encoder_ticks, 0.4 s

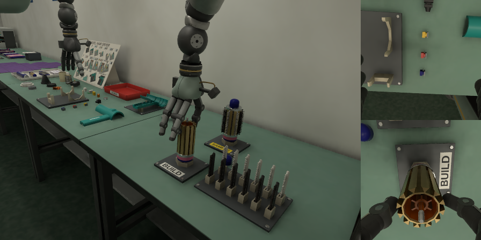R joints 93 52 -124 115 -60 -11 -35, 416 -280 134, -1 0 -100, -100 -7 1, 50, tips 0 -35 145, 23 86 141, 0 33 147, -23 78 145. L joints -48 120 10 115 -44 2 -139, 402 437 182, 0 0 -100, 0 -100 0, 126, tips 0 76 145, 23 -74 147, 0 -74 147, -23 -74 147. Torso joints 831. Base. Camera -48 -697 404, 67 64 -38, 70 -71 4
3103,2643,631,3358,1367,1921,1654,50,0,-35,145,23,86,141,0,33,147,-23,78,145,1506,3414,2157,3353,1545,2076,469,126,0,76,145,23,-74,147,0,-74,147,-23,-74,147,831,0,0,2048

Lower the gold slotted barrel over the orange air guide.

3111,2647,634,3365,1359,1925,1658,62,0,-41,145,23,98,133,0,39,147,-23,94,136,1506,3414,2157,3353,1545,2076,469,126,0,76,145,23,-74,147,0,-74,147,-23,-74,147,831,0,0,2048
